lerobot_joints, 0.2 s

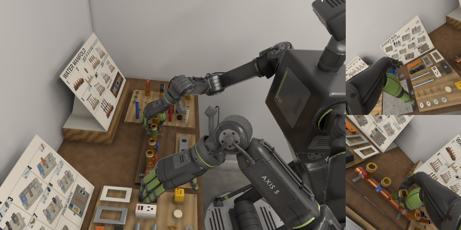R joints 45 22 -43 100 23 -91 40, 547 -109 929, -2 -2 -100, 100 6 -2, 20, tips 15 28 124, 23 62 125, 6 64 125, -10 43 56, -22 42 51. L joints 74 59 -50 107 64 -90 39, 519 299 1113, 0 0 -100, -100 0 0, 96, tips 15 12 123, 21 -106 124, 4 -106 125, -13 -107 122, -28 -104 102. Torso joints 450. Base. Camera 584 650 1635, -11 -76 -64, -99 8 8
{"right_j1.pos": 45.0, "right_j2.pos": 21.6, "right_j3.pos": -42.8, "right_j4.pos": 100.4, "right_j5.pos": 22.6, "right_j6.pos": -91.1, "right_j7.pos": 39.9, "right_grip.pos": 21, "right_thumb_x.pos": 15.5, "right_thumb_y.pos": 27.9, "right_thumb_z.pos": 124.2, "right_index_x.pos": 23.4, "right_index_y.pos": 62.1, "right_index_z.pos": 125.0, "right_middle_x.pos": 6.5, "right_middle_y.pos": 63.8, "right_middle_z.pos": 124.8, "right_ring_x.pos": -10.2, "right_ring_y.pos": 43.2, "right_ring_z.pos": 55.8, "right_little_x.pos": -21.9, "right_little_y.pos": 42.3, "right_little_z.pos": 51.0, "left_j1.pos": 74.2, "left_j2.pos": 58.7, "left_j3.pos": -49.7, "left_j4.pos": 106.8, "left_j5.pos": 64.3, "left_j6.pos": -89.9, "left_j7.pos": 38.7, "left_grip.pos": 100, "left_thumb_x.pos": 15.0, "left_thumb_y.pos": 12.0, "left_thumb_z.pos": 123.1, "left_index_x.pos": 21.1, "left_index_y.pos": -105.6, "left_index_z.pos": 124.2, "left_middle_x.pos": 4.0, "left_middle_y.pos": -106.2, "left_middle_z.pos": 125.3, "left_ring_x.pos": -12.6, "left_ring_y.pos": -106.9, "left_ring_z.pos": 121.5, "left_little_x.pos": -28.1, "left_little_y.pos": -104.4, "left_little_z.pos": 102.2, "t1.pos": 450.2, "forward.pos": 0.0, "left.pos": 0.0, "turn_left.pos": 0.0}

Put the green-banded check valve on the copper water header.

{"right_j1.pos": 44.7, "right_j2.pos": 21.6, "right_j3.pos": -42.9, "right_j4.pos": 100.3, "right_j5.pos": 22.4, "right_j6.pos": -90.8, "right_j7.pos": 40.0, "right_grip.pos": 5, "right_thumb_x.pos": 17.2, "right_thumb_y.pos": 43.9, "right_thumb_z.pos": 119.1, "right_index_x.pos": 22.1, "right_index_y.pos": 54.3, "right_index_z.pos": 122.4, "right_middle_x.pos": 5.5, "right_middle_y.pos": 55.3, "right_middle_z.pos": 121.3, "right_ring_x.pos": -10.3, "right_ring_y.pos": 43.5, "right_ring_z.pos": 55.6, "right_little_x.pos": -21.2, "right_little_y.pos": 41.5, "right_little_z.pos": 51.7, "left_j1.pos": 74.2, "left_j2.pos": 58.7, "left_j3.pos": -49.7, "left_j4.pos": 106.8, "left_j5.pos": 64.3, "left_j6.pos": -89.9, "left_j7.pos": 38.7, "left_grip.pos": 100, "left_thumb_x.pos": 15.0, "left_thumb_y.pos": 11.9, "left_thumb_z.pos": 123.1, "left_index_x.pos": 21.1, "left_index_y.pos": -105.6, "left_index_z.pos": 124.2, "left_middle_x.pos": 4.0, "left_middle_y.pos": -106.2, "left_middle_z.pos": 125.3, "left_ring_x.pos": -12.6, "left_ring_y.pos": -106.9, "left_ring_z.pos": 121.5, "left_little_x.pos": -28.1, "left_little_y.pos": -104.4, "left_little_z.pos": 102.2, "t1.pos": 450.3, "forward.pos": 0.0, "left.pos": 0.0, "turn_left.pos": 0.0}
